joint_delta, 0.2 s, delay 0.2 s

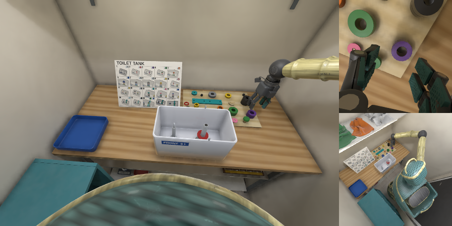R joints 119 40 39 91 114 60 15, 811 -324 121, -1 0 -100, 34 -94 0, 65. Torso joints 678. Base. Camera 126 19 704, 63 17 -75, 26 -97 0

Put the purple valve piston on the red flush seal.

R465495496476487473493500 B500500500
